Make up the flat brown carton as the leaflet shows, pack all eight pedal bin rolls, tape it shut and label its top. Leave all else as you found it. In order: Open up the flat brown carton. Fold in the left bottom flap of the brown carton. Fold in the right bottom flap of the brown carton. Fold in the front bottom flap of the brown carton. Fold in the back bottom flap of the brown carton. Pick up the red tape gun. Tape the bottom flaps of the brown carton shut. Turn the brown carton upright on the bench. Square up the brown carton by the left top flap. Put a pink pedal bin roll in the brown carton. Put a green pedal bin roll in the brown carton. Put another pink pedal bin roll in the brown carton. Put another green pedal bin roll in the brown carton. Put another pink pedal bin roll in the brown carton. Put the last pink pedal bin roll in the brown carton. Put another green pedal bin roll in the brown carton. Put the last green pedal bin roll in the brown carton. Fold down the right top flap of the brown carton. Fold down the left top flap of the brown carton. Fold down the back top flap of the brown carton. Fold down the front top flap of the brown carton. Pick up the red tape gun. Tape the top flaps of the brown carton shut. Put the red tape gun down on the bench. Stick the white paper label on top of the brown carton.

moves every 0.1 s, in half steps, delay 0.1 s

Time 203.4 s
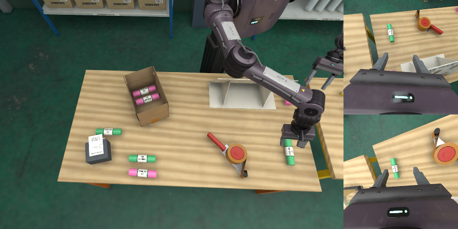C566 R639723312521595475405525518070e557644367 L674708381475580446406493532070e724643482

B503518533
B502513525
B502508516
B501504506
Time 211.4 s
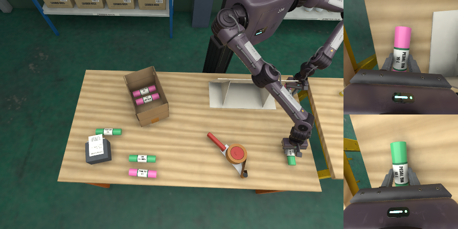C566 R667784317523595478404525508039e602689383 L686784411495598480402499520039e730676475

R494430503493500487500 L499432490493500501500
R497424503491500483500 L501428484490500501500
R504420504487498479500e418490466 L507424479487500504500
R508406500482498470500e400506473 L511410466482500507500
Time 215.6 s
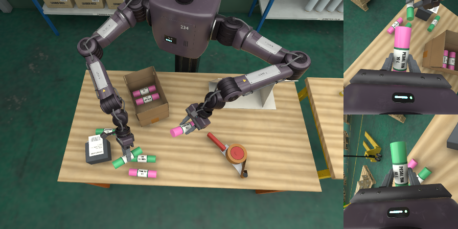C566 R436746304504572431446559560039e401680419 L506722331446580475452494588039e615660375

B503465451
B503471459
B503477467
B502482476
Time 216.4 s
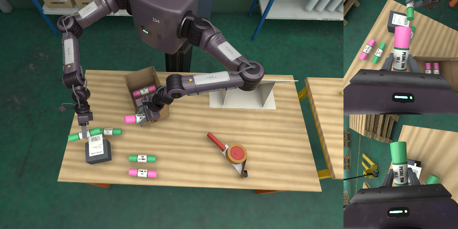C566 R385745331490572432460560569039e374680450 L459721344442580487471495596039e574660363

hold
hold
hold
L500502540501498490500
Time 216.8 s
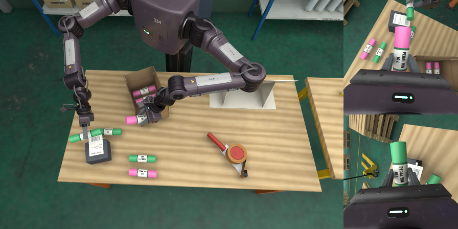C566 R386746330489572432459559569039e374680450 L460722343441580487471494596039e575660363

L504506578504498482500
L505508606506498475500
L506512624507496467500
L506512633507496465500e381456455
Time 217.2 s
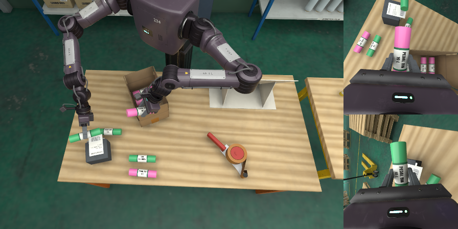C566 R386745330489572432459559569039e374680450 L461723357452587489469495595039e567658359

L506512630506496466500e363440468
L506510613504496470500e370428486
L507506589504498476500e394432505
R503496503 L507502549e442462510
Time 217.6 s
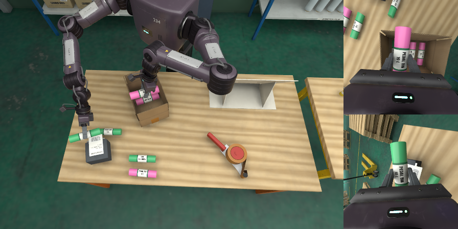C566 R385746330489572432459559570039e374680450 L462726384475596491466500594039e540645352

L506500517
hold
hold
hold
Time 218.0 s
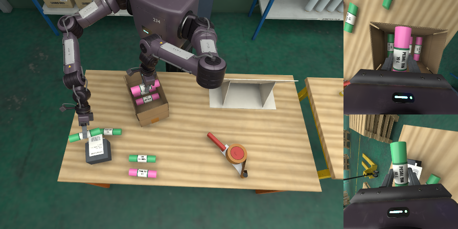C566 R386745330489572432459559569039e374680450 L463727390480598492465500594039e533640353

hold
L499534504
L499574501
L500604500
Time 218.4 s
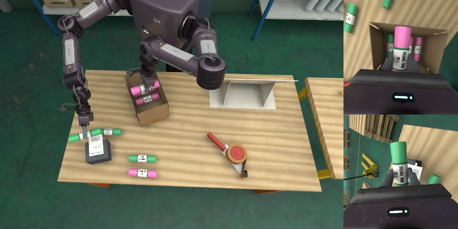C566 R386745330489572432459559569039e374680450 L462730390480598492465500594039e532642353

L500620500500500500500e472570486
L501628501e469572492
L501626501
L503618503
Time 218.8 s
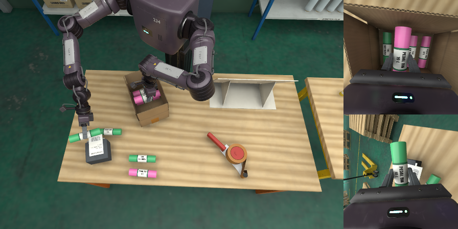C566 R386746330489572432459559569039e374680450 L462756390481598493465500594039e525657350

L503606503
L503582503
L503556500500500500510
L501528501
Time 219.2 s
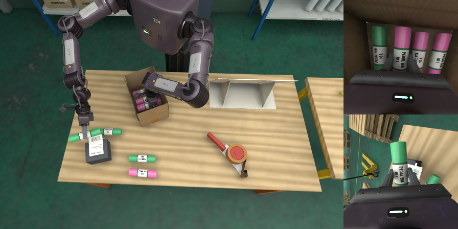C566 R386745330489572432459559569039e374680450 L462779390481598493465500594039e522672350

hold
hold
hold
L500498500
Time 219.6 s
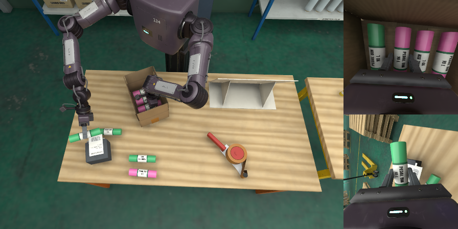C566 R386745330489572432459559569039e374680450 L462783390481598493466500594049e521675351

L500494500
L500478500
L501458501
L501430504e504454496
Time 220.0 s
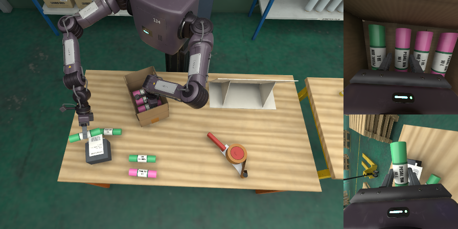C566 R386746330489572432459559569039e374680450 L462781390481598493465500594049e522673350

L500406503e507438496
L501386501e516430499
L501374501e520424503
L501368499499502499500e527418507
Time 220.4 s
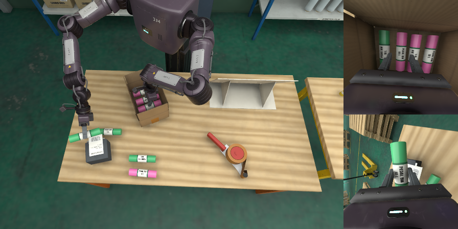C566 R386746330489572432459559569039e374679450 L462761390480598493466500594049e524661350

R506490503499496501500 L500370492497506500521e537422511
R520468508501476507500 L498382465494510500500
R538440515504454516500 L497398432493512499500
R562424522506436523500 L495426402493512499500e561458518
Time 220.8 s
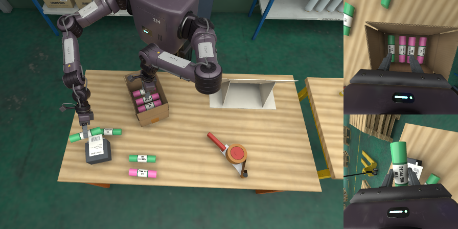C566 R387743331493572431452558566039e373678451 L462733386480597491470502595049e533644352

R578420529506426525500 L493452383493512499500e548468517
R592426535504422527500 L491476373493512499500e535492507
R601442541506420528500 L493492369492512500500e518508501
R608460545504418530500 L491498367492512500500e506510497
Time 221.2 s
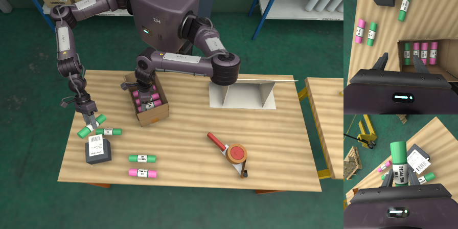C566 R404726337515576437415543531039e371666452 L460722361480597488479507597070e545638355

R615476549501418527500 L493498369492512500500e493508496
R613490556501418527500 L494500370490512499500
R608498565501418527500 L490500371490512499500
R599500576503420525500 L490508371490512499500
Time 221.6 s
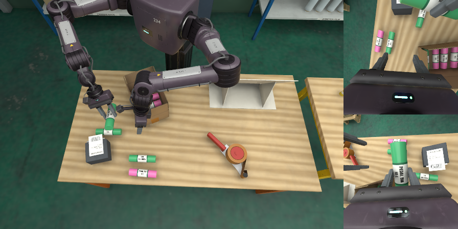C566 R428721347532583454406522474039e374657447 L458721331479597485488513598070e545640355

R588500587504420524500 L491520376492512500500
R568500602506418523500 L493552394490512499500
R551502613506418523500e523454489 L491586415490512499500
R534502622506418520500 L493608434490512499500
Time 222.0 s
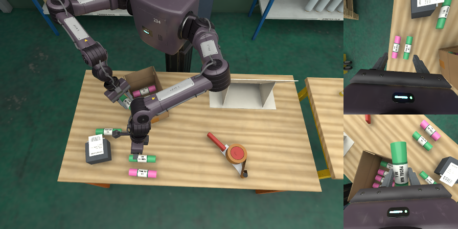C566 R447721366537591479437508423039e380648442 L456727304478596481497519598070e536643352

R523504627510418518500 L494614449490512499500
R516508629514420517500 L494602460492510500500
R513514623517422517500 L494580472493508499500
R510518606517430514500 L497548489
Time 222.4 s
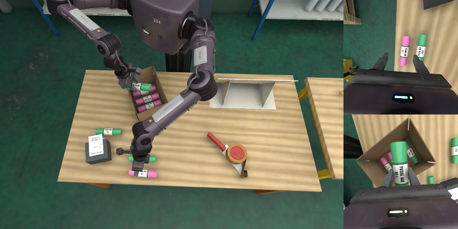C566 R453723393527596507494509401039e384639441 L455750290477595478506524597070e526656350

R509520585516444510500
R504512549510468504500 L499500504499500501500
hold
R499500504
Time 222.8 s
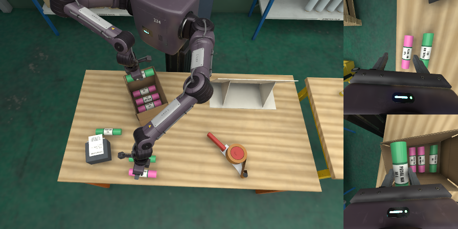C566 R456727410513596525533520408039e390635437 L455756288477594476508526596070e524660350

hold
R500504503 L499504504500500500497
R503528503 L503534506
R504560504500498500500 L509570506
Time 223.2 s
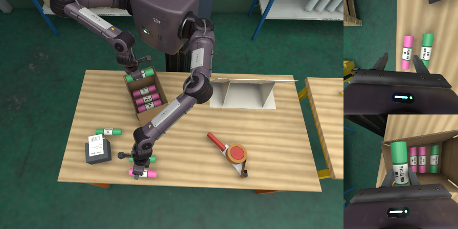C566 R455727411513596526534520408039e390635437 L455757288477594476508526596070e524660350

R501590504 L507594504500502500497
R499608501 L504598501e470578510
R499616501 L503582503497500500497
R500614503 L503556506
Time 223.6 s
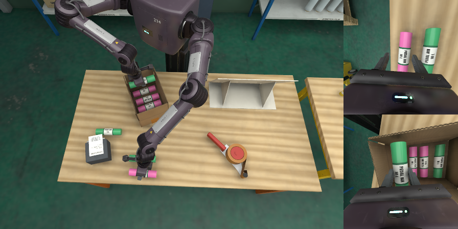C566 R456746411513596527535521408039e392646430 L456776288477595477509525596064e519672351

R500602506e518558476 L500524506500500500497
R500590506
R500568503 L501498504500500500497
R499546501499500501510 L500498503
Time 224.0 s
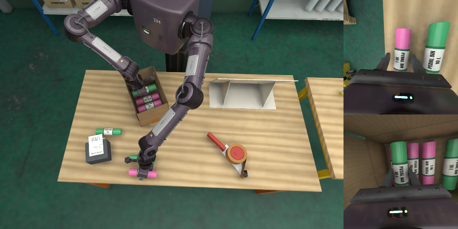C566 R456770411513596526535521408039e396659425 L456784288477595477509526596058e517678352

R500522500 L500498503499500501497
R500506503
L500498503500500500497
hold
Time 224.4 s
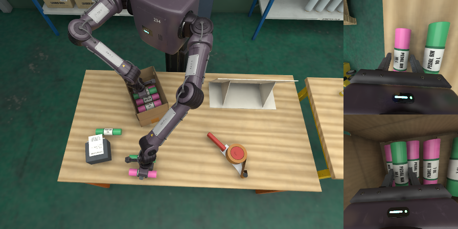C566 R456775411512596526534520408041e397663424 L456784288477594476509526596052e517678352

L501498501500500500497
hold
L500496503500500500497
hold
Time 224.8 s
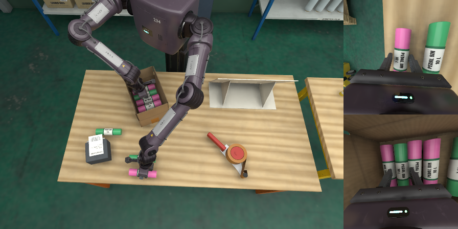C566 R456776411512596525534520408048e397663424 L457784288477594477509526596046e517678352

L500498503499500499497
hold
L500496503500500500497
hold
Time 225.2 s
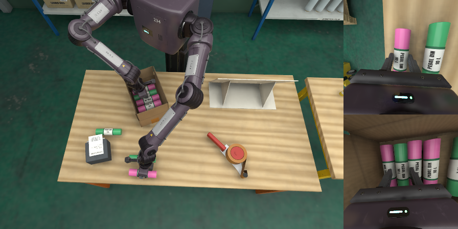C566 R456776411512596525534520408048e397663424 L456784288477594476509526596039e517678352

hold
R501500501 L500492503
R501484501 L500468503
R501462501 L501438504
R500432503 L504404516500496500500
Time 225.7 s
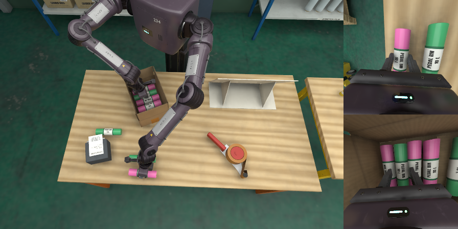C566 R456775411512596526534520408049e397662424 L456782288477594476509526596039e518676351

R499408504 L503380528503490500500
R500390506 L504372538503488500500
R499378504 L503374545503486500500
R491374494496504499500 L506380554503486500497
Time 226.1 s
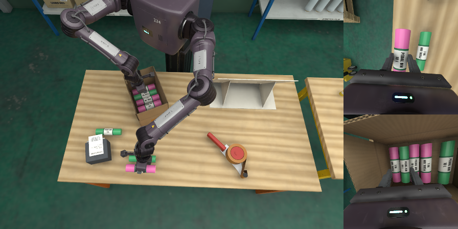C566 R456756411512596526534520408049e393651428 L457758293478595476503525597037e529661349

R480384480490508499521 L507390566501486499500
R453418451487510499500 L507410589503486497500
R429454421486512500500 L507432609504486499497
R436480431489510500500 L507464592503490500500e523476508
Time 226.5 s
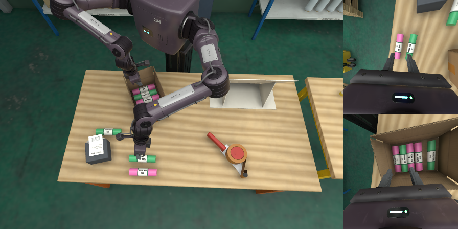C566 R451732405514597518530513406049e388637438 L459733308481595475493524597034e539649351

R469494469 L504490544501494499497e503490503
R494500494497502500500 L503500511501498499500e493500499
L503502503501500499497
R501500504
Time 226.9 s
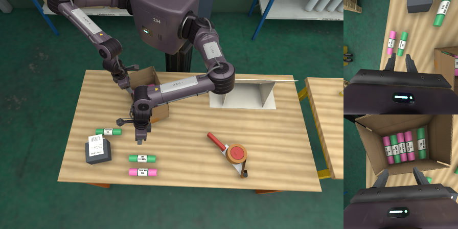C566 R442729395515598512525508404070e386636441 L459729319482595475488523596028e543647352

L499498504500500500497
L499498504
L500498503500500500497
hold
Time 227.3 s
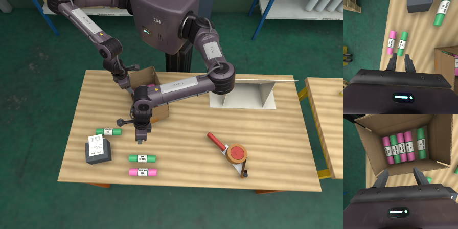C566 R442730396515598512525508404070e386636441 L460729319482595475488523597022e542646352

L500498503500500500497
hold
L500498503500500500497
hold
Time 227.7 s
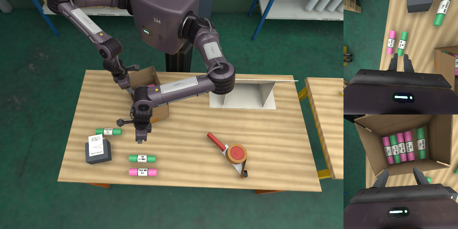C566 R442730395515598512525508404070e386636441 L460729319482595475488523597016e542646352

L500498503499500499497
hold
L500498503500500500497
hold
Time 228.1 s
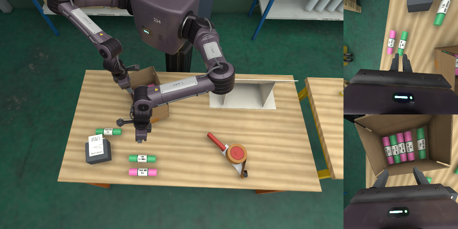C566 R442730395515598512525508404070e386636441 L460729319483595475488523597010e542646352

R497498500 L499500501500500500540
R482502482496504499500 L499516484499502501540
R460506458490508499500 L498538462499506501540
R439516437487510499500 L498558439499508499540
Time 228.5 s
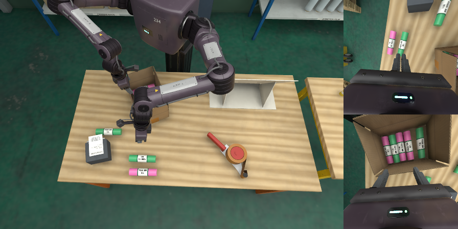C566 R441730394515598511524507403070e385636441 L460730317482595475489523597009e542647352

R426524421484512499500 L497570424497510500540
R421530415483514497500 L497574418497512500532
R422534417483514497500 L498572422497512500500
R425540420482514496500 L498560434496510501500
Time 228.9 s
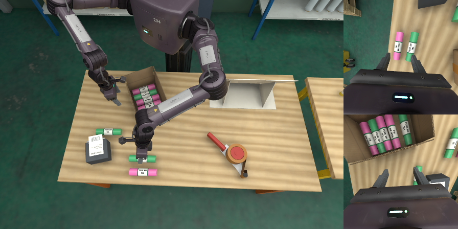C566 R425735376517598499515496401070e383640442 L459746301481595476496524597065e536655350

R428544420482514496500 L500546449496506501500
R429552424482514496500 L500524475497504500500
R436560431482514496500 L500506494
R449560446483512497500
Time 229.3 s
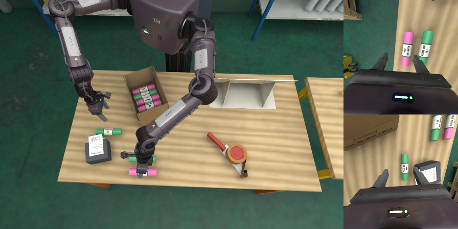C566 R409745358520597484504483402070e382650439 L459757289479595475501526597070e528661349

R465552459487510499500
R483530477493506499500
R497508494
hold
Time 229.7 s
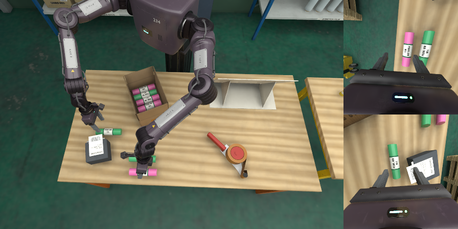C566 R400757348520595475497475403070e383659436 L459757289479594475502526597070e529661349

R501498504
hold
hold
R503524514493498499497 L496536504500500500497
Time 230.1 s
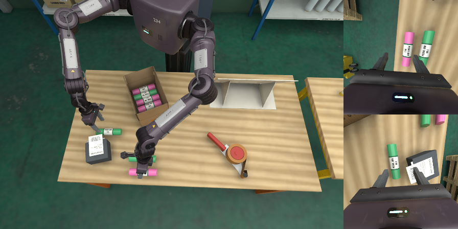C566 R400757348520595474496474403070e383659436 L459756289479594475502526597070e529661349

R506552525486496500500 L494574506
R506568525483496500500 L494596506
R507572518483496500500 L496596504499502501500
R513572501489498500497 L499582504
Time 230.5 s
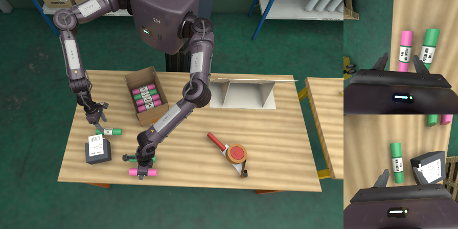C566 R401768352521592465499465406067e378664441 L457773289479595475502526597069e524669350

R516564484494500500500 L503556503499500501497
R515550479497500500497 L503528503
R511536486 L503506503500500500497
R506518494499500501497
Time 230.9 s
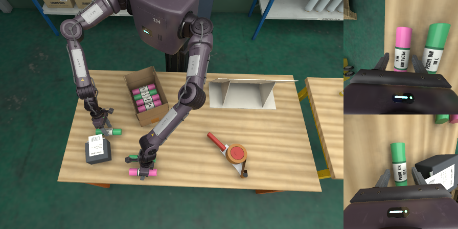C566 R404782349521590462500461408061e381674438 L457784289478594475502526597061e519678352

L500498503499500499497
R500504497499500499497
L500498500500500500497
R500504500497500500497 L501498501
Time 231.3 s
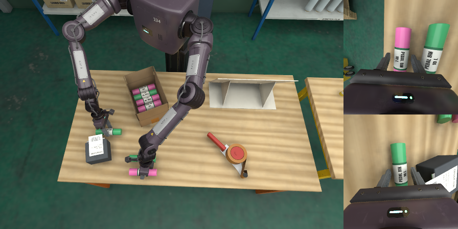C566 R404783349521590463500462408055e383676437 L457784289479594475502526596055e519678352

L501498501500500500497
R501502501497500500497 L501498501
L500498503500500500497
R500502500499500499497
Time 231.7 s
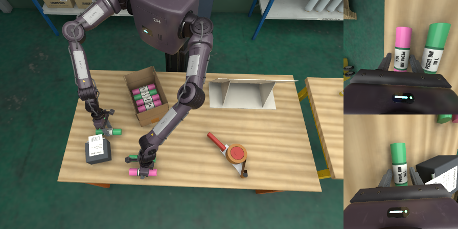C566 R404783348521590462500461408049e383676437 L457784289479594475502526597049e519678352

L500498503500500500497
R500500500499500501497
L503498503500500500497
R501500501499500499497
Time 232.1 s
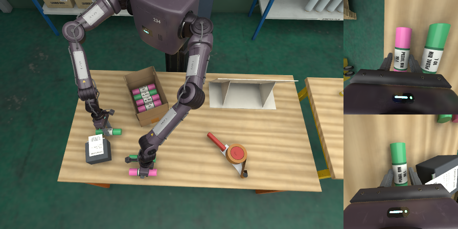C566 R404783348520590462500461408044e383676437 L457784289479595475502526597043e519678352

R501500501499500499500 L501496501500500500497
R500498503500500500497 L500496503
L500498503499500501497
R501498501499500501497
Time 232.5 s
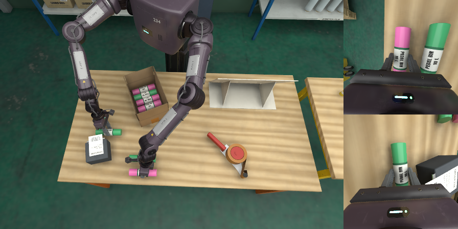C566 R404784348521590462500461408039e383676437 L457784289479595475502526597039e519678352

L501498504
R500498503
R497494506 L501492504
R493470516 L501468504
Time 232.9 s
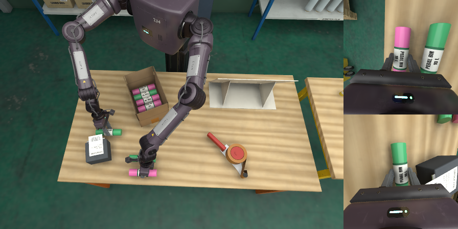C566 R404784348520590462500461408038e383676437 L457784289478594475502526596039e519678352

R487438527 L500438506
R482402538 L501406516500496500500
R479382544 L504382527501492499500
R486386528 L504372535503490500500
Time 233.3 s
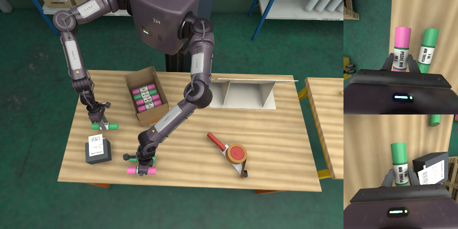C566 R401768354520590461500461408038e376667444 L458769291479594475500526597039e525670350

R496408510 L504374544503488500500e530434501
R501448501 L506380551503488500500e528436506
L506388562503488500500e528444508
R501498501 L507408583503488500500
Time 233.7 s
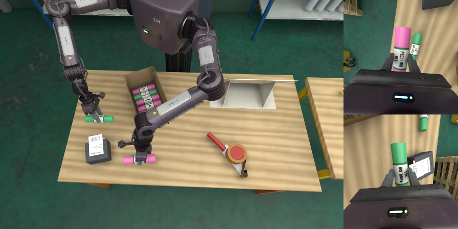C566 R400752356520590462500461408038e372656451 L459741301481595474492524597039e535654350

L509430607503488500500
L510456623503488500500
L512476630501488499500
L512490633501488499500e500488503
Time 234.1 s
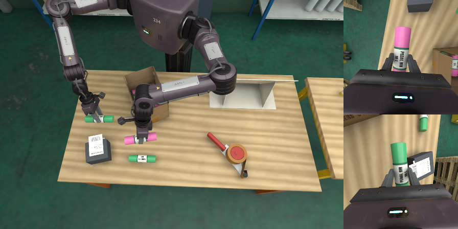C566 R400752356520590462500461408038e372656451 L461728324483595474483523596039e544647352

L510496634503488500500e486470506
L510496634503488500500e470450510
L512496636503488500500e458448511
L512496636504488499500e443446514
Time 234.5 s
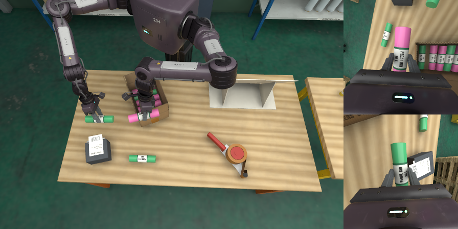C566 R400752356520590462500461408038e373656451 L463727353485595473474523594039e543640354

L512498630504488499500e429452517
L510498612503490500500e432452523
L510500589503492500500e441460523
L506500551
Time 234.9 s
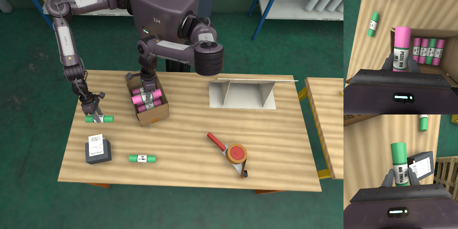C566 R400752356520590462500461408038e373656450 L466726379487595473467521592039e529629358

L503500517501498499500
L503500503
hold
hold
